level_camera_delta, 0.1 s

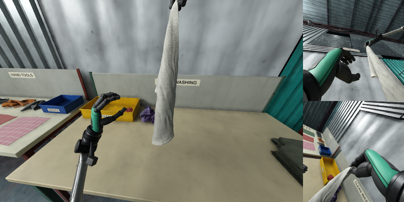R 68 -109 388, -40 83 39, -59 -56 58, 0, tips 13 39 125, 19 51 126, 4 50 126, -13 47 122, -28 49 109. L -125 196 345, 81 -29 50, 25 96 15, 46, tips 15 -16 124, 20 -77 126, 4 -78 126, -13 -78 122, -28 -80 109. Base. Head 6 24. Camera 1390, 0 47 88, 100 1 0

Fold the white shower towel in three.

R500500500t504524490i500486494m501493496r500501500l500500500 L500500500500500500499t500500500m500500500r500501500l500500500 B500500500
